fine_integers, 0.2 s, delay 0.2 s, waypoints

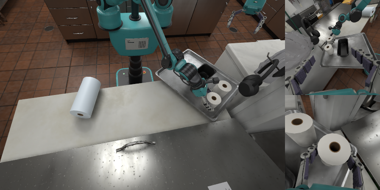R 677 352 41, 36 65 -67, 88 -48 0, 75. L 384 519 276, 69 -52 -50, -66 -74 -14, 116. Camera 962 -101 684, -50 10 -86, 14 99 4
67695,35181,4119,-21875,-12890,-9741,7467,38384,51944,27560,23221,-9927,14200,11598

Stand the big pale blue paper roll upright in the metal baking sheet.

67673,34976,4164,-21893,-12990,-9792,9680,38473,51884,27571,23140,-10030,14088,11600
